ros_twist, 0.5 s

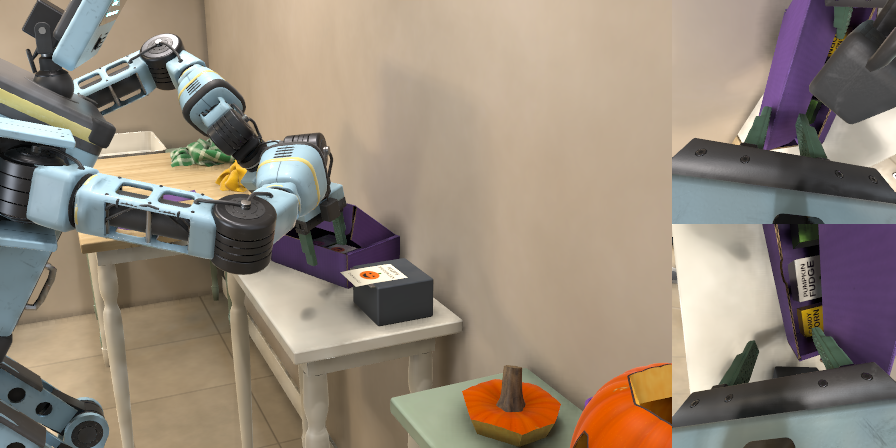R 594 -151 82, 21 10 -97, 89 40 24, 75. L 586 -6 151, 67 9 -74, -68 -35 -65, 36. Base. Camera 88 -1473 584, 35 88 -30, 93 -38 -2

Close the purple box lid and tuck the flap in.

right_twist: {linear: {x: 0.021, y: 0.013, z: -0.090}, angular: {x: -0.01, y: -0.03, z: -0.06}}
right_gripper: {position: 0.076}
left_twist: {linear: {x: 0.000, y: 0.000, z: 0.000}, angular: {x: 0.00, y: 0.00, z: 0.00}}
left_gripper: {position: 0.036}
cmd_vel: {linear: {x: 0.000, y: 0.000}, angular: {z: 0.000}}
